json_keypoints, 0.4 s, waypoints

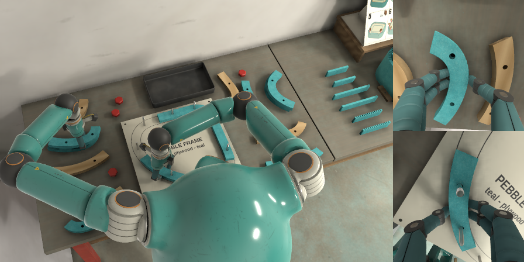R 293 104 36, 0 -1 -100, 74 -67 1, 29, tips 0 -23 145, 12 24 147, -12 24 147. L 488 371 36, 0 1 -100, -99 -11 0, 30, tips 0 24 145, 12 -23 147, -12 -24 146. Base. Camera -304 185 1325, 49 -16 -86, -25 -97 4
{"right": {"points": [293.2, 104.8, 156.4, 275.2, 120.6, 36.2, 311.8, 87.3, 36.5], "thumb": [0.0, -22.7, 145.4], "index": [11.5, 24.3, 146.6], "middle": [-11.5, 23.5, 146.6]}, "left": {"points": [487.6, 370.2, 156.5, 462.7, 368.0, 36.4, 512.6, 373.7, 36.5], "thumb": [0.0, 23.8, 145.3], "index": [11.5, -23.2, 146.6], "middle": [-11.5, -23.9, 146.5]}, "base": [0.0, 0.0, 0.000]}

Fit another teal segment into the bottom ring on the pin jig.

{"right": {"points": [293.0, 104.9, 154.8, 272.5, 123.0, 34.6, 314.2, 85.1, 35.0], "thumb": [0.0, -26.6, 145.5], "index": [11.5, 28.4, 146.5], "middle": [-11.5, 27.6, 146.5]}, "left": {"points": [487.7, 370.2, 156.6, 470.1, 368.9, 36.6, 505.3, 372.9, 36.6], "thumb": [0.0, 10.8, 141.1], "index": [11.5, -13.2, 143.6], "middle": [-11.5, -13.0, 143.5]}}
